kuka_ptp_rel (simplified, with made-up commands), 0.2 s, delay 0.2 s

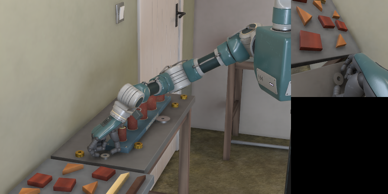R joints 55 28 -61 84 35 -67 41, 653 -56 4, 0 0 -100, 99 16 0, 24, tips 16 20 106, 16 73 107, 6 44 74, -10 40 66, -22 39 60. Torso joints 667. Base. Camera 896 1414 752, -24 -91 -34, -97 25 0

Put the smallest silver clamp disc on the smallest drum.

PTP_REL {A1 -0.11, A2 -0.08, A3 -0.04, A4 -0.17, A5 -0.11, A6 0.18, A7 0.00}
GRIP(22.2)
SET_thumb({thumb_x 0.0, thumb_y -1.1, thumb_z 0.3})
